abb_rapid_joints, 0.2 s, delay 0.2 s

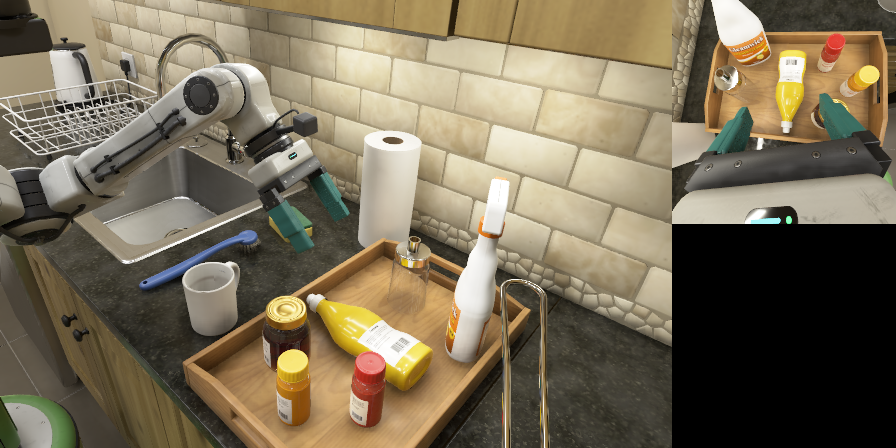R joints -136 49 67 118 108 88 19, 460 510 1107, 61 15 -78, 24 -97 0, 94. Torso joints 558. Camera 855 100 1457, -57 64 -52, 73 68 3
MoveAbsJ [-135.8,48.8,67.0,117.8,108.0,87.9,19.0], vmax, fine, tool0;
g_MoveTo 94.0;
Set_torso [557.5];

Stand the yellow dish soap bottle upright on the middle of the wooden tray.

MoveAbsJ [-127.8,49.1,70.1,105.8,106.6,83.3,33.1], vmax, fine, tool0;
